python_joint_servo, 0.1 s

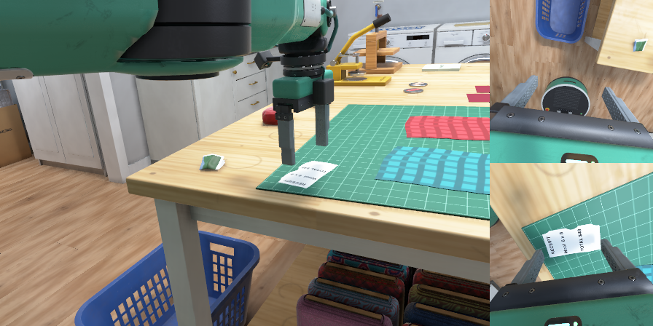R joints 84 30 -86 42 86 -87 -68, 794 -373 830, -1 0 -100, 99 -17 -1, 96. L joints 104 15 -91 66 101 -98 52, 695 56 1038, 0 0 -100, 0 -100 0, 110. Torso joints 537. Camera 213 -610 1043, 80 49 -35, 50 -86 -9
right.servo_j([1.474, 0.519, -1.508, 0.735, 1.504, -1.524, -1.190])
right.gripper.move(0.096)
left.servo_j([1.820, 0.260, -1.584, 1.157, 1.769, -1.713, 0.911])
left.gripper.move(0.110)
torso.move(0.537)

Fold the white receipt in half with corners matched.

right.servo_j([1.468, 0.515, -1.507, 0.726, 1.502, -1.519, -1.195])
